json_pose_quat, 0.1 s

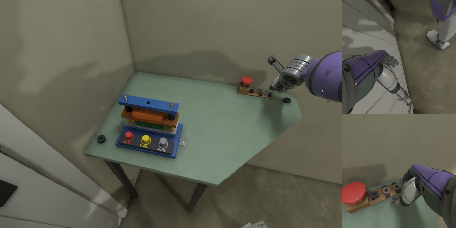R 580 -547 850, 27 10 -96, 34 -94 0, 20, tips 15 22 124, 15 71 126, 6 43 74, -10 40 66. L -34 331 403, -62 17 -76, -78 -7 62, 96, tips 15 12 123, 21 -106 124, 4 -106 125, -13 -107 122. Base. Head -12 50. Camera 162 -16 1309, 63 -13 -77, -21 -98 0
{"right": {"position": [0.580, -0.547, 0.850], "rotation": [0.027, -0.974, -0.171, -0.145], "gripper": 0.020, "thumb": [0.015, 0.022, 0.124], "index": [0.015, 0.071, 0.126], "middle": [0.006, 0.043, 0.074], "ring": [-0.010, 0.040, 0.066]}, "left": {"position": [-0.034, 0.331, 0.403], "rotation": [0.167, 0.667, -0.661, -0.300], "gripper": 0.096, "thumb": [0.015, 0.012, 0.123], "index": [0.021, -0.106, 0.124], "middle": [0.004, -0.106, 0.125], "ring": [-0.013, -0.107, 0.122]}, "base": [0.000, 0.000, 0.000], "head": [-0.207, 0.872]}

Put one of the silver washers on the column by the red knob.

{"right": {"position": [0.581, -0.547, 0.849], "rotation": [0.026, -0.974, -0.170, -0.145], "thumb": [0.015, 0.023, 0.125], "index": [0.015, 0.071, 0.125], "middle": [0.006, 0.044, 0.074], "ring": [-0.010, 0.040, 0.067]}, "left": {"position": [-0.034, 0.331, 0.404]}}
